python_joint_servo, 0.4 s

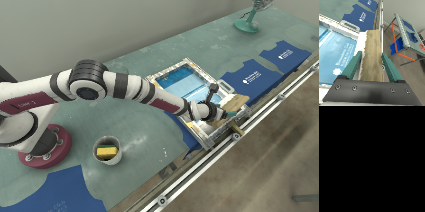R joints -13 66 59 89 22 43, 687 238 118, 69 50 -52, 70 -62 35, 62. Camera 444 -130 619, -5 56 -83, 99 15 5
arm.servo_j([-0.223, 1.157, 1.032, 1.558, 0.390, 0.744])
arm.gripper.move(0.062)

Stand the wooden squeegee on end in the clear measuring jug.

arm.servo_j([-0.227, 0.937, 1.253, 1.359, 0.519, 0.479])
arm.gripper.move(0.052)
